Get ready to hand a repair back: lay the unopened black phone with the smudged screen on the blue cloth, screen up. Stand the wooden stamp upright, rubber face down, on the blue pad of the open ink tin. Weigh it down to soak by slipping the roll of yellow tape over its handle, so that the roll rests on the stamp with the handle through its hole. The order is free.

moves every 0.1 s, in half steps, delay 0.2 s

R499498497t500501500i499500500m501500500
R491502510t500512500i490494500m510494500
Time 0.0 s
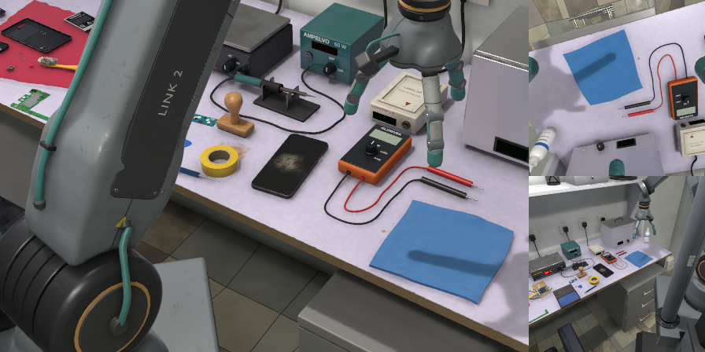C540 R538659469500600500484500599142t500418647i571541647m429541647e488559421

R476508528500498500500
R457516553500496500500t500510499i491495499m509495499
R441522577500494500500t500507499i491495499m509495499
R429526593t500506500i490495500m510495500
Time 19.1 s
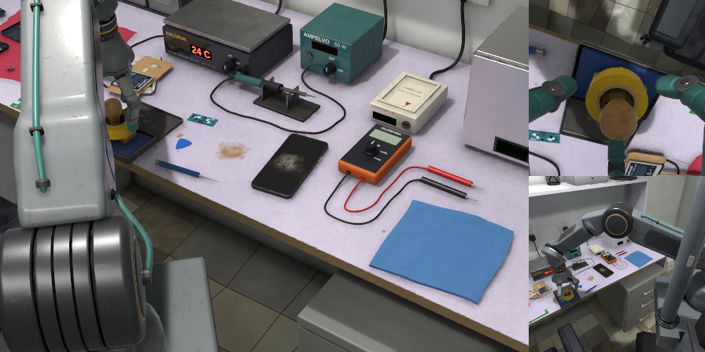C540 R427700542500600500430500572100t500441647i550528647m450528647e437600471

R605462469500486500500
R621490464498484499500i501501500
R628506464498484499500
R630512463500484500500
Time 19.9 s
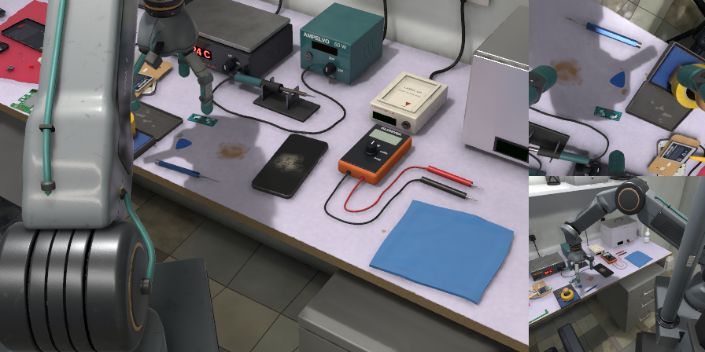C540 R460691533500600500420499560116t500434646i557533647m443533646e456587465

R630518463500486500500
R628522464500484500500
R612538467498486499500
R591550473499488497500
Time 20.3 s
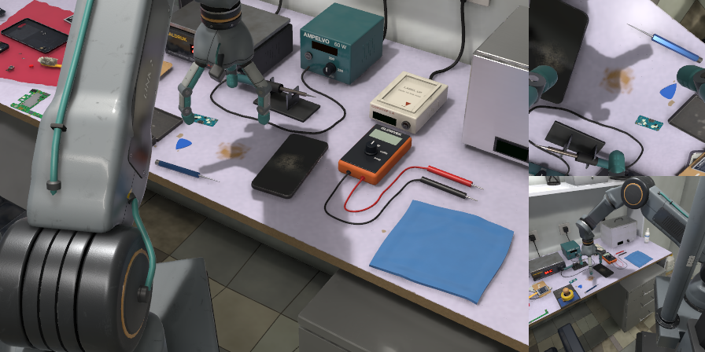C540 R478694528500600501416499554116t500434646i557533647m443533646e465587464

R561560482501490498500
R533558488
R515540494
hold
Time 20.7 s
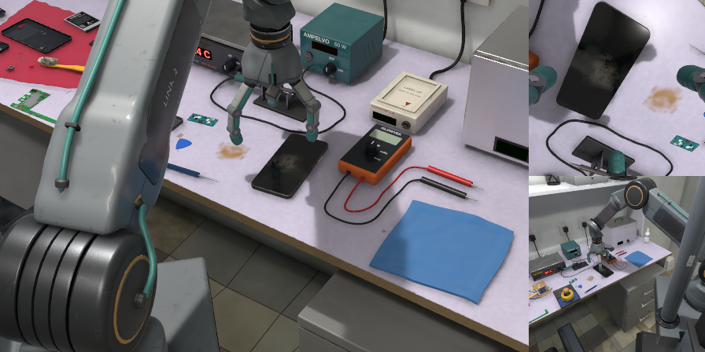C540 R494701524500600500412500548116t500434646i557533647m443533646e475591464

hold
hold
hold
hold
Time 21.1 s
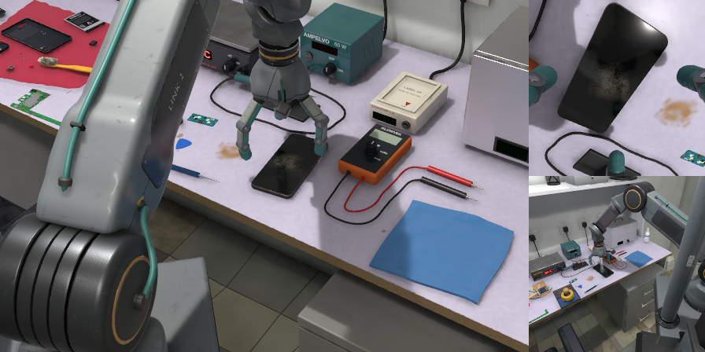C540 R496707524500600500412500547116t500434646i557533647m443533646e477594465

R499498497
R496498499
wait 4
R501516498
R503534499
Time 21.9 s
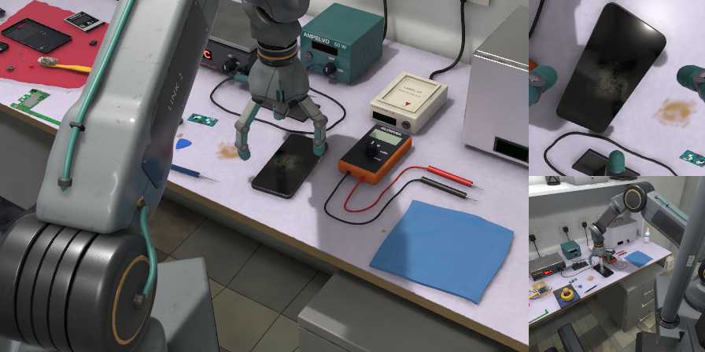C540 R496707524500600500412500547116t500434646i557533647m443533646e476594465

R503550497
R501554496
R501546498
R499538497
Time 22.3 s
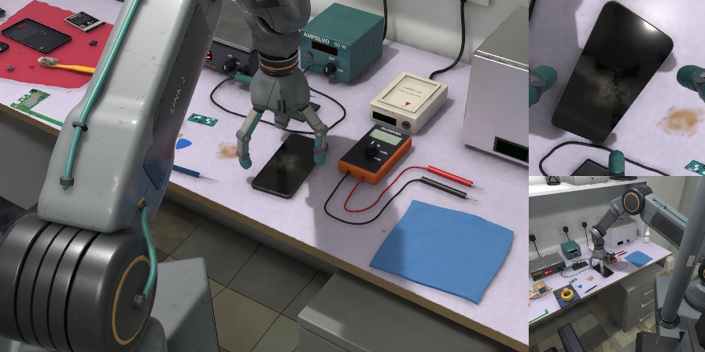C540 R496712524500600500412500547116t500434646i557533647m443533646e477597466

R500522500
hold
hold
hold
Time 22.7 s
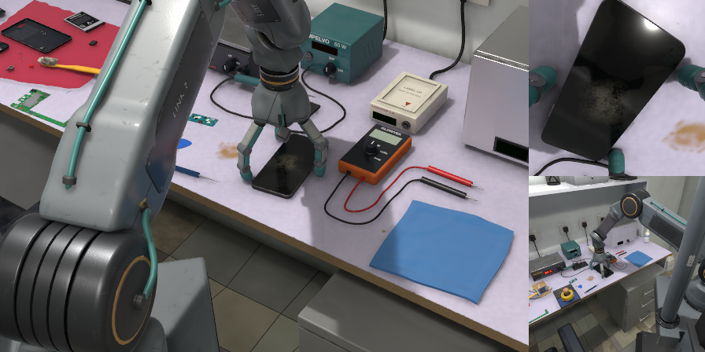C540 R496717524500600500412500547116t500434646i558533646m443533646e478601468

Rt500506500i494497500m505497500
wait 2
Ri493497501m506497501
Ri493496501m506497501
Rt500498501
hold
Ri493497501m506497500
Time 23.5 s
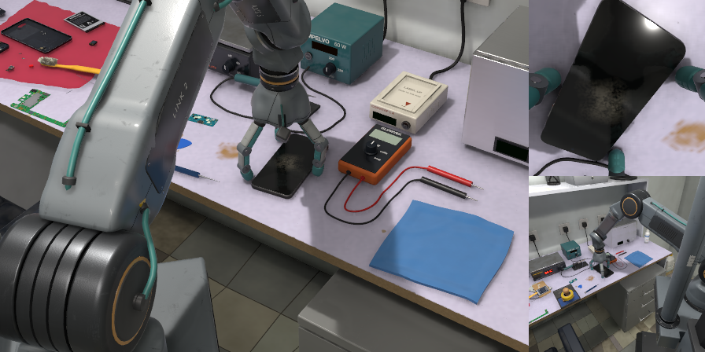C540 R496717524500600501412500547110t500438646i556532646m445531646e478601468

hold
Ri498499501m505497501
Rm506497501
hold
Ri498500501
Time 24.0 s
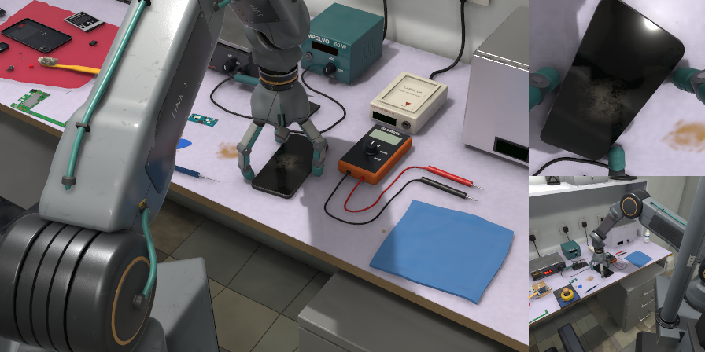C540 R496717524500600501412500547107t500436647i554531646m449529646e478601468

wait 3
Rt500503500i497499501m502499501
Rt500513500i485492501m513492500
Rt500522499i473485498m525485496
Rt500527498i465480495m533480493
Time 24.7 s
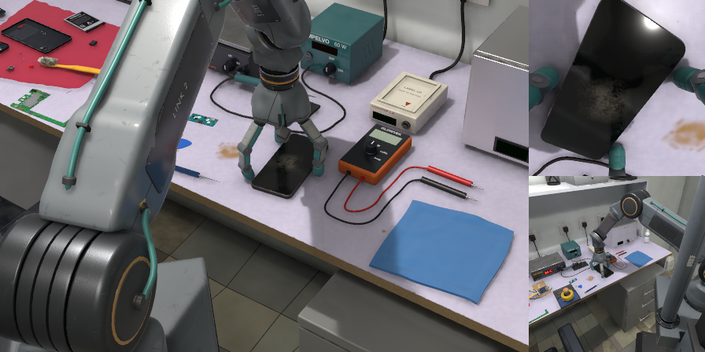C540 R496717524500600501412499547106t500436647i555531646m450529646e478601468

R501500496t500525497i472483495m525483494
R501482496t500530495i478482494m519480493
R506454494i481483494m519482493
R513418485
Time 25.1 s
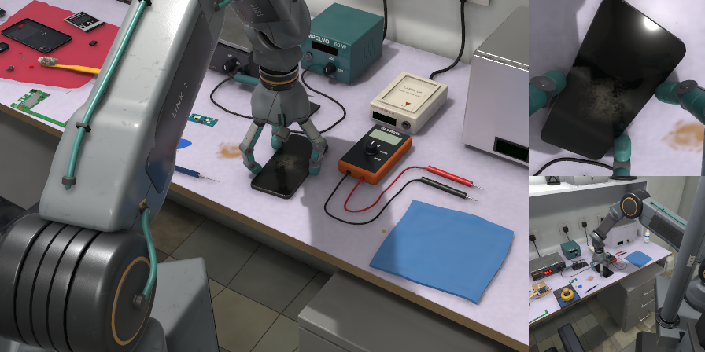C540 R496717524500600500412500547077t500442647i534525645m470525645e478601468

R532404468
R559408444500502500500t500528496i492483495m508480494
R583434422
R598462406i494482496m506479495
